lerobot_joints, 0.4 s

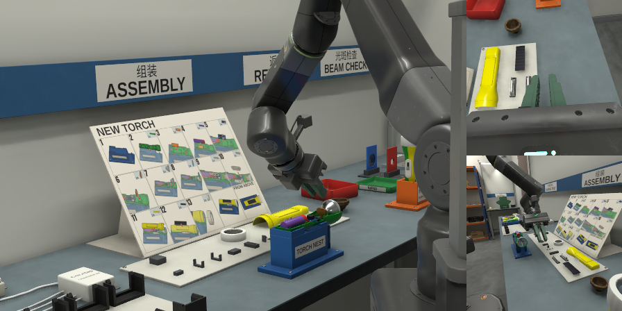R joints -34 50 81 115 -51 114, 594 207 905, 61 -44 -66, -58 -81 0, 14. Torso joints 478. Base. Camera -919 222 1240, 98 11 -16, 10 -99 -4
{"j1.pos": -34.2, "j2.pos": 50.1, "j3.pos": 80.9, "j4.pos": 115.1, "j5.pos": -51.0, "j6.pos": 114.1, "grip.pos": 13, "t1.pos": 477.9, "forward.pos": 0.0, "left.pos": 0.0, "turn_left.pos": 0.0}

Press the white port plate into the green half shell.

{"j1.pos": -32.4, "j2.pos": 58.9, "j3.pos": 71.6, "j4.pos": 114.5, "j5.pos": -49.3, "j6.pos": 113.0, "grip.pos": 13, "t1.pos": 478.0, "forward.pos": 0.0, "left.pos": 0.0, "turn_left.pos": 0.0}
